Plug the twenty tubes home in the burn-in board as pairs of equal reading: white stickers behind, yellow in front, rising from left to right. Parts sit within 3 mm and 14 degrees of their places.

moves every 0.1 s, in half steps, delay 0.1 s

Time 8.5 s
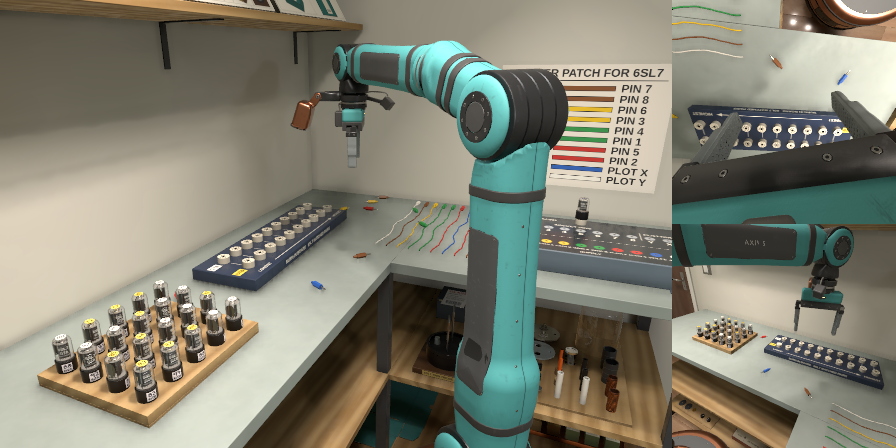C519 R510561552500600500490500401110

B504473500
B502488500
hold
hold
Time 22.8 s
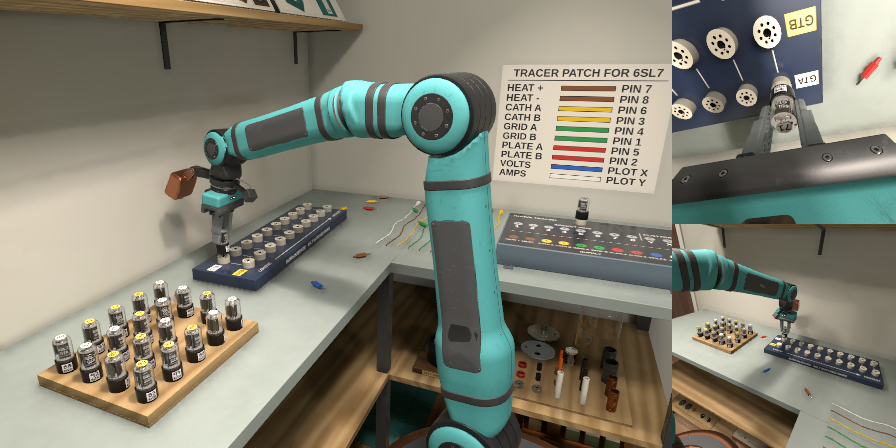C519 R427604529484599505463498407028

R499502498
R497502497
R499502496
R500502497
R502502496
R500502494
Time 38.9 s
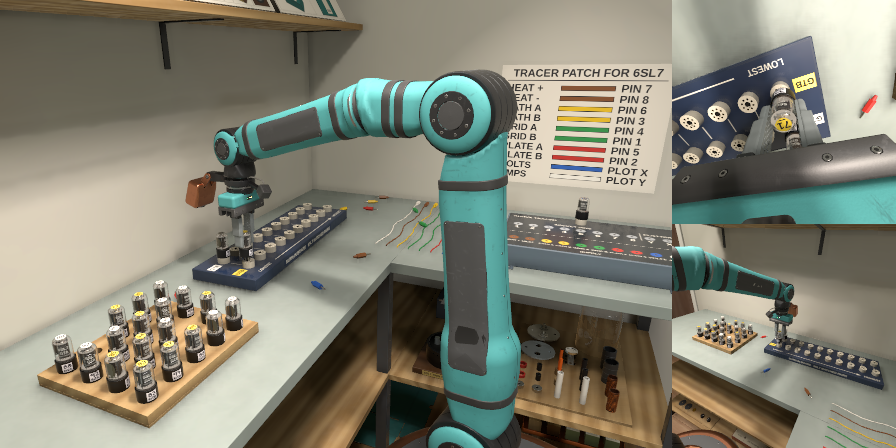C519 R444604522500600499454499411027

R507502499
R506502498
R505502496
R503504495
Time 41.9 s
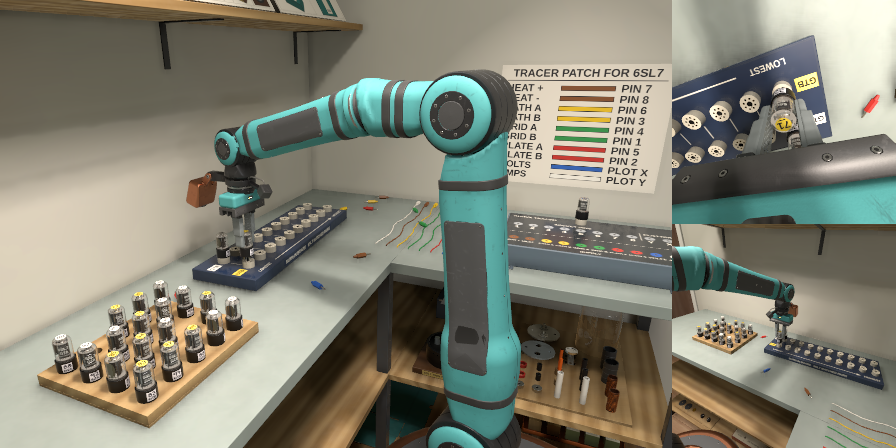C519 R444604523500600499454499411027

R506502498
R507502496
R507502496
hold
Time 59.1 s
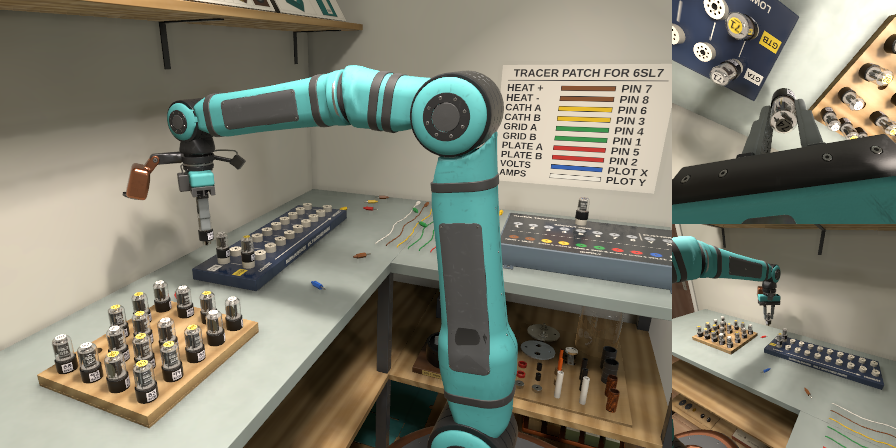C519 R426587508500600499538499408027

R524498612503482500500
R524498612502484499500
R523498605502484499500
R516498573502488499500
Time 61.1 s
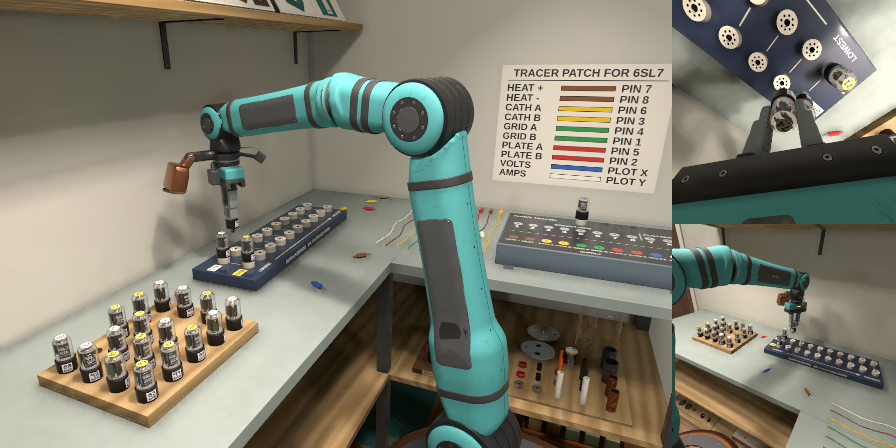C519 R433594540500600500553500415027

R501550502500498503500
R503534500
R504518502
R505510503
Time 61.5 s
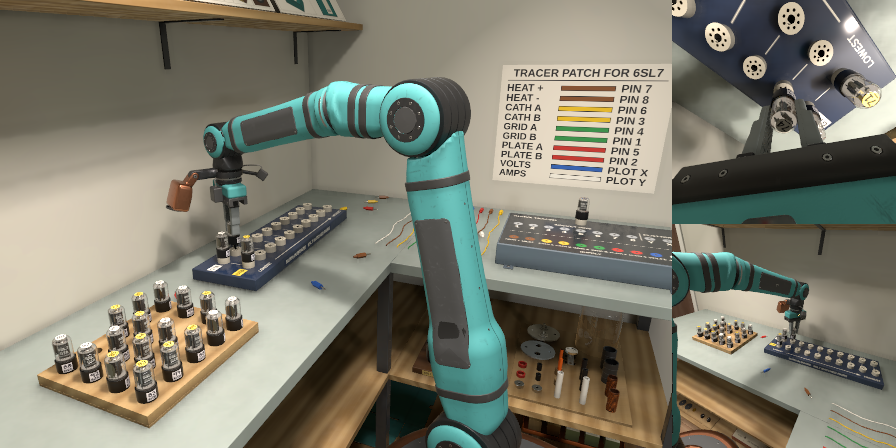C519 R433604541499600500554500416027

R505504503
hold
hold
hold
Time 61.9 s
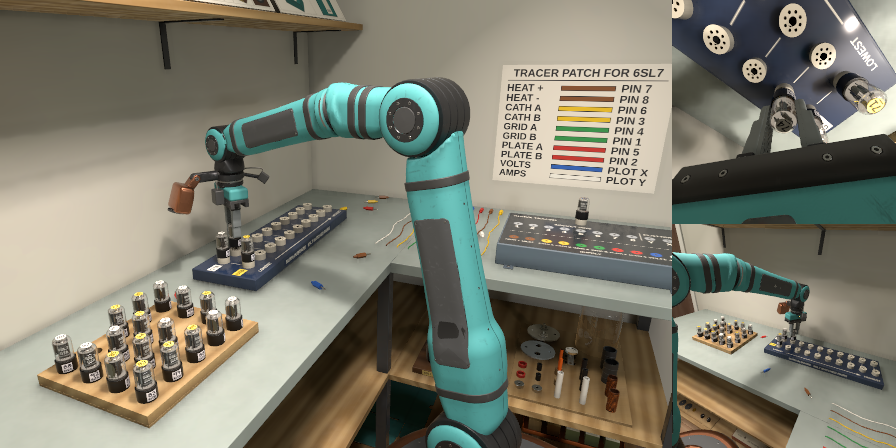C519 R433605542499600499554500416027

R500508497
R499518496
R499524496
R502520496
R500518497
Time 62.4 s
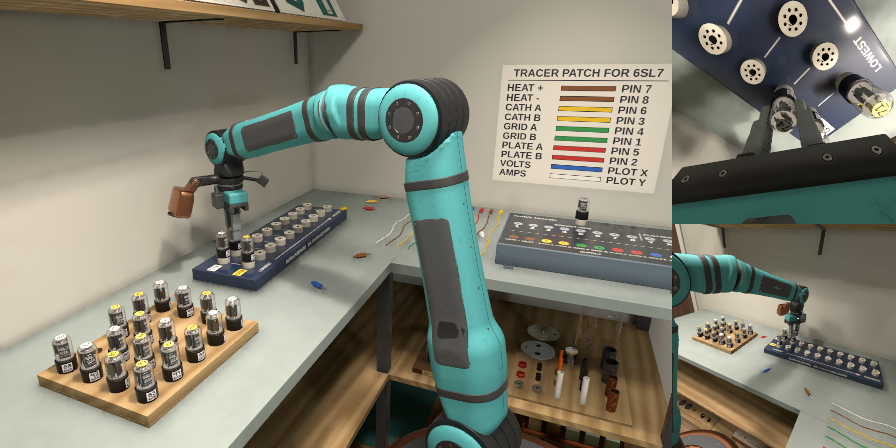C519 R433607541499600500554500416027

R500516497
R500506497500500500500
R500494497
R500492497
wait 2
R500494497500500500510
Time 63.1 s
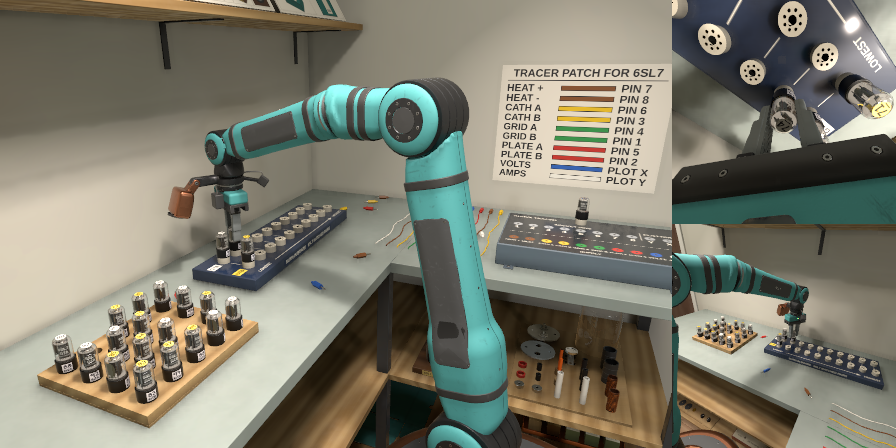C519 R433607541500600500554500416027

R500496497500500500515
hold
R502494499
R503476497
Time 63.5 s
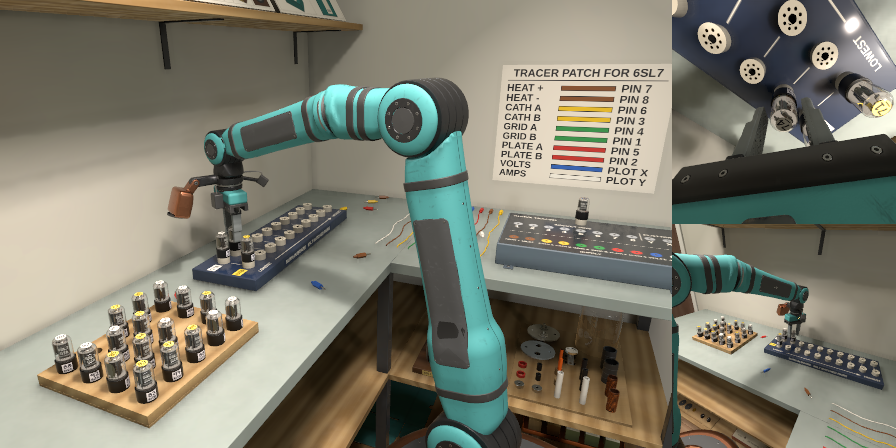C519 R433607541500600500554500416042

R503454497
R503432497
R501424492
R492444457
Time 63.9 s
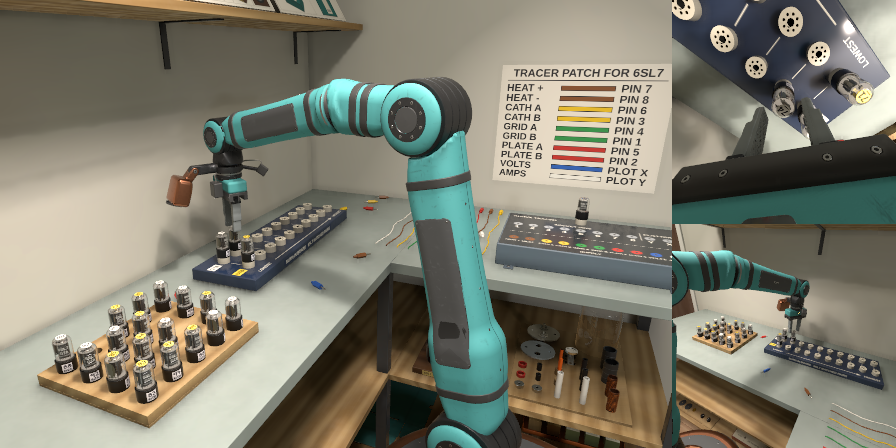C519 R433598541499600500554500416042

R480474416
R475492389
R475498386500498500500
R475498386
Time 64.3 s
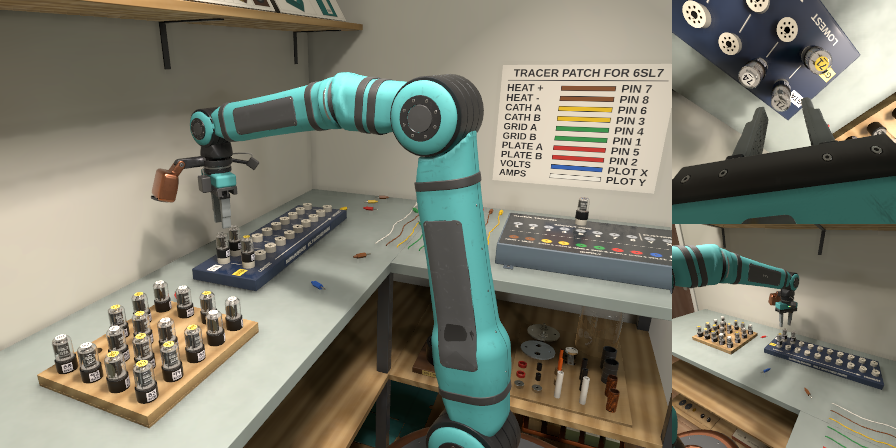C519 R429594526500600500554500416042

R477498385
R475498384498498501500
R477498385
R475498386500498500500
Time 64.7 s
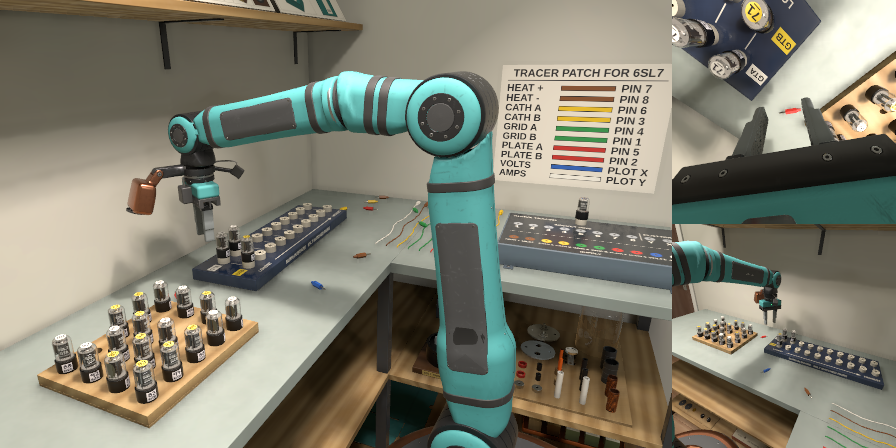C519 R424594504500600500555500417042

R474498385500498500500
R474498385
R475500386498498501500
R474506388
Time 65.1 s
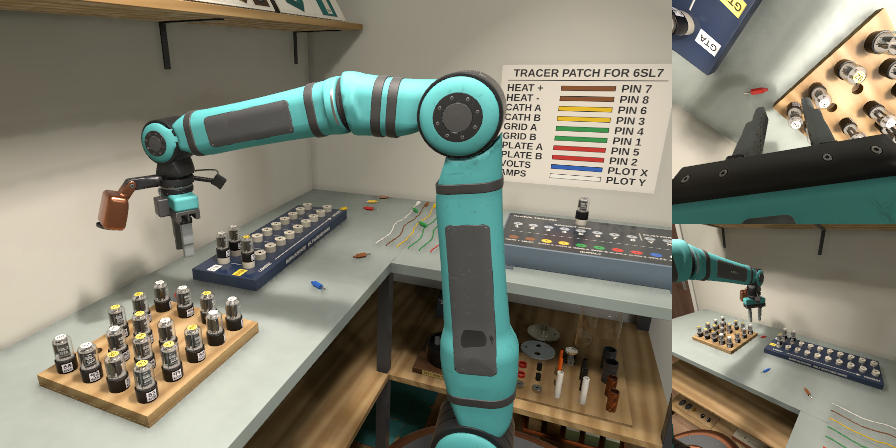C519 R419594483500600501556501417042

R474514388498498501500
R475520389
R475522389497498500500
R475522389
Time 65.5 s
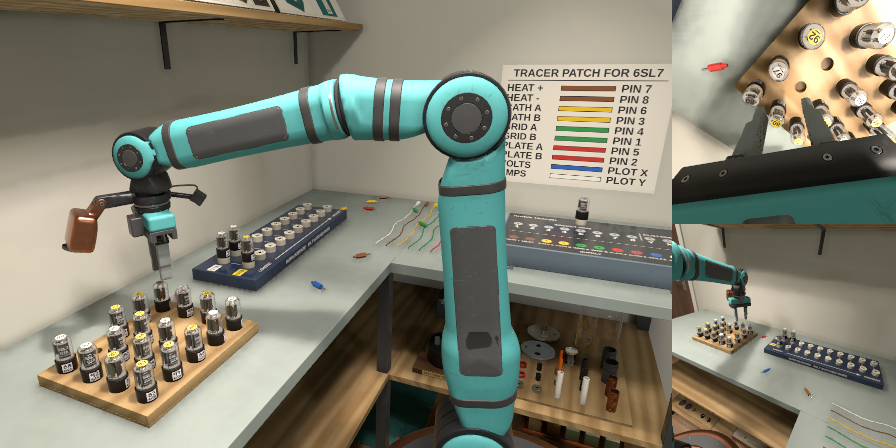C519 R414597462500600501557501418042

R476520393498498501500
R484512424
R491504460
R498500489
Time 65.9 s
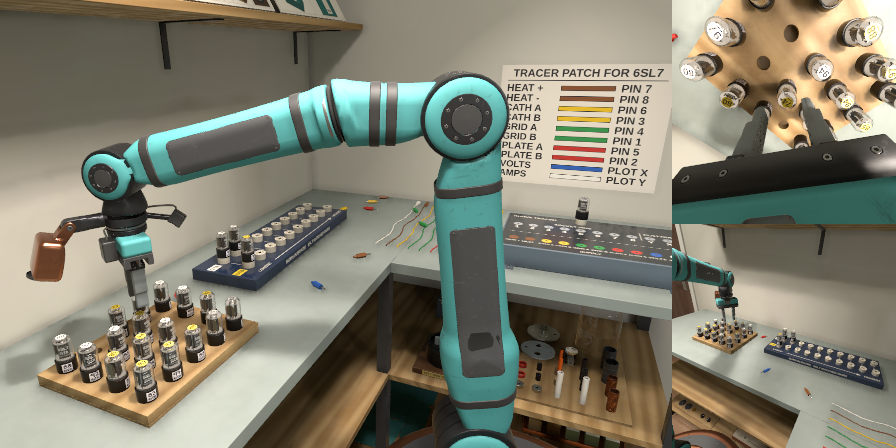C519 R410600444500600501558501419042

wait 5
R501498502
hold
hold
hold
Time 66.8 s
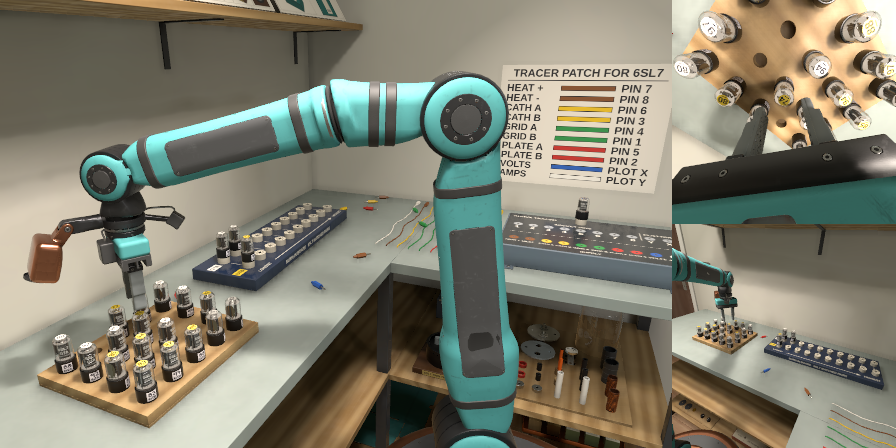C519 R410601444500600500558500419042

R503528500
R503558500
R502568499
R502556499
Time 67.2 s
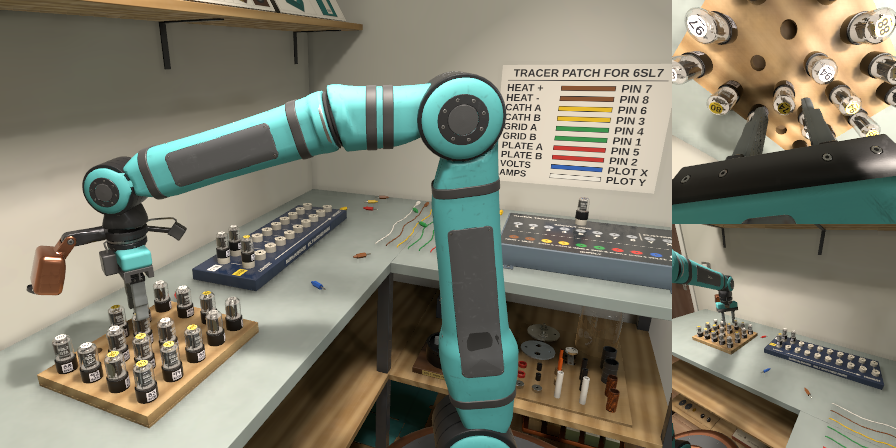C519 R410608444500600500558500419042

R503534500500500500500
R501518502
R501506502
hold
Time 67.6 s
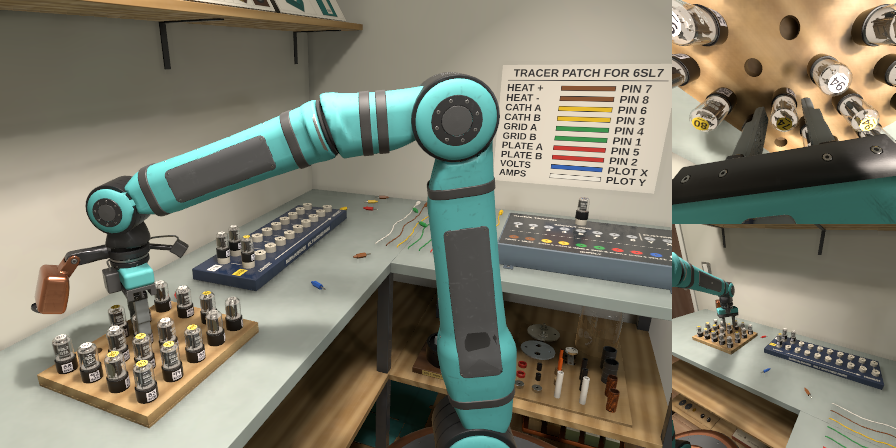C519 R410614444500600500558500419042

hold
R502498499500500500460
R502498499500500500460
R502498499500500500466
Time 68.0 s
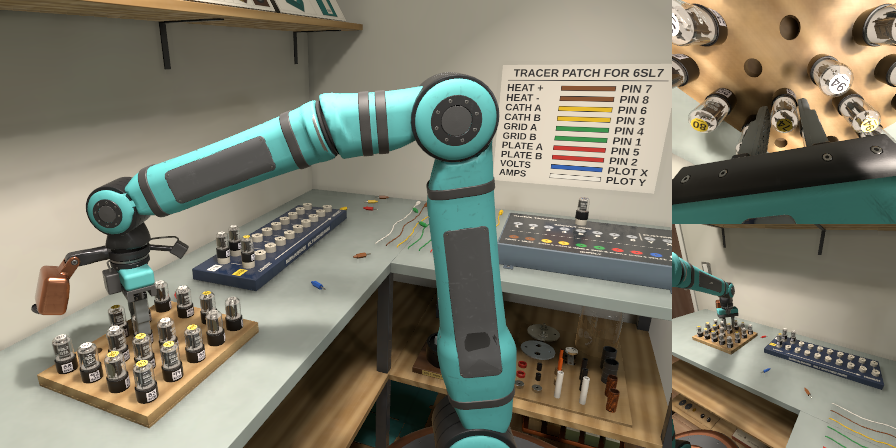C519 R410614444500600500558500419028

hold
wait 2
R503470500
R503440500
R503408500
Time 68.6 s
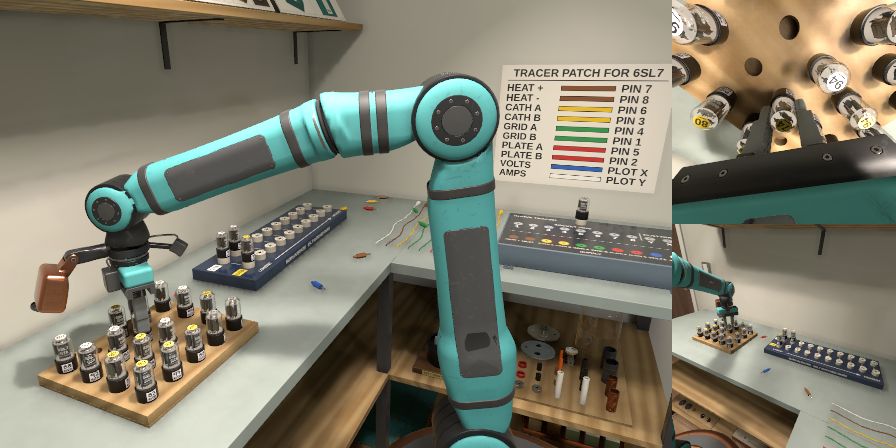C519 R410612444500600500558500419027

R503394503
R510394523500502500500
R524408548500504500500
R536440578
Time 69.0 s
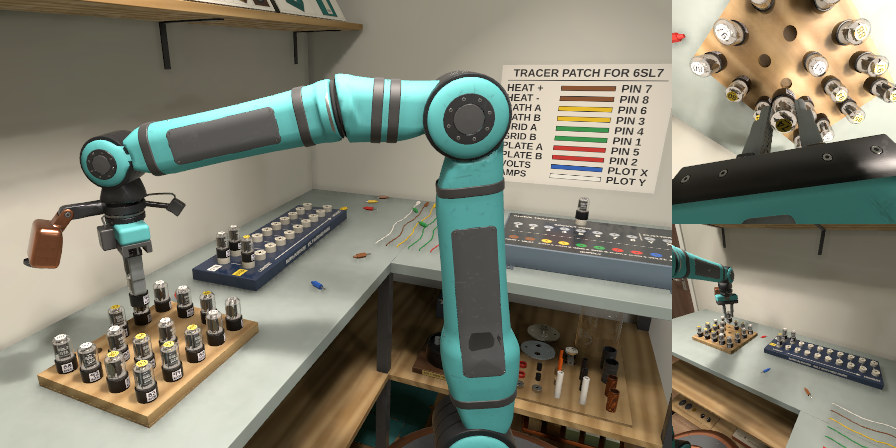C519 R411593446500600500557500418027

R543468595500504500500
R547488605502504499500
R550496605502506499500
R550500605
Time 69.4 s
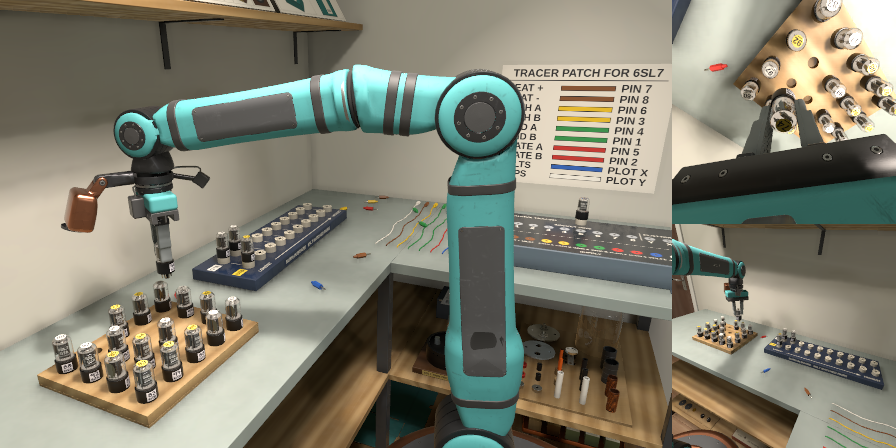C519 R419587464500600499555500417027

R549500608502504499500
R549498608502504499500
R549498608502506499500
R550498605
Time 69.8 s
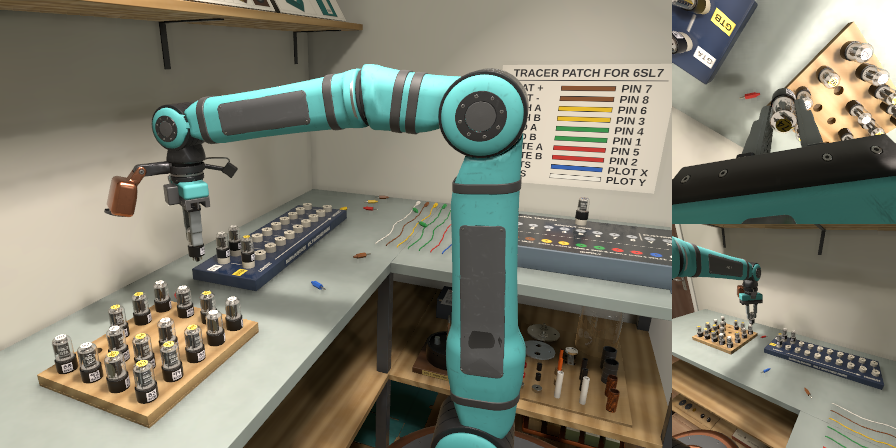C519 R428587485500600499553499415027

R548498607503504500500
R548498607503504500500
R549500608503504500500
R549500608502504499500
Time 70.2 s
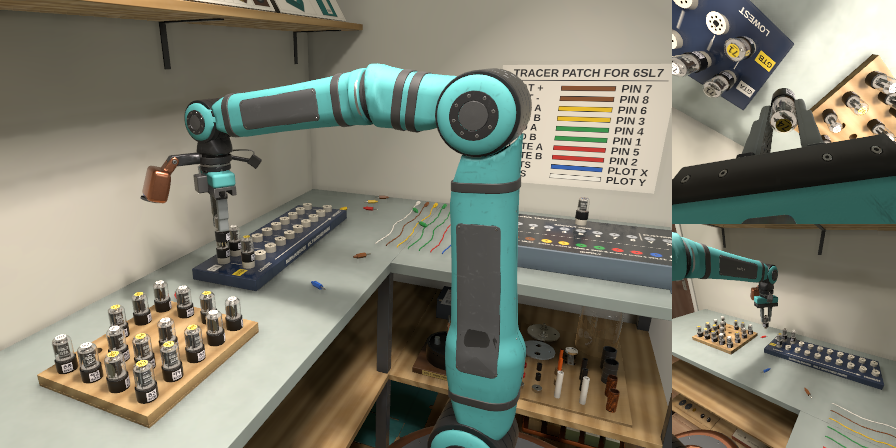C519 R437587505500600499550500413027

R548498607502504499500
R548498607502506499500
R547500600
R533500572
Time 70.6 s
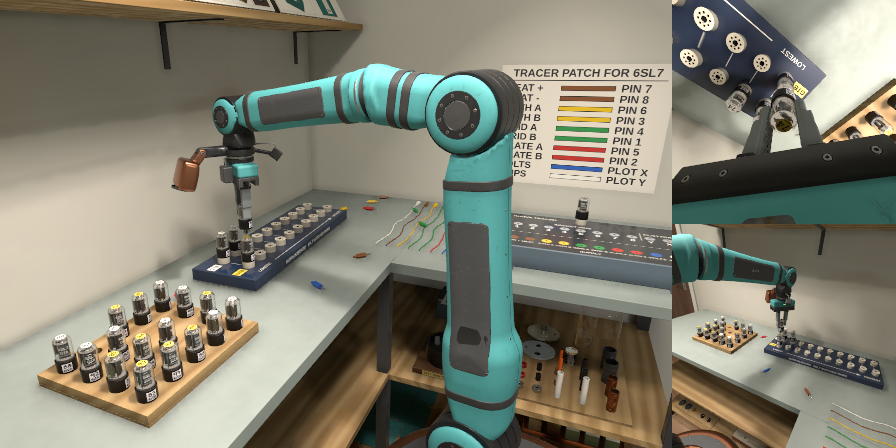C519 R446587526500600499547499412027

R519498537503502500500
R508498512
hold
hold
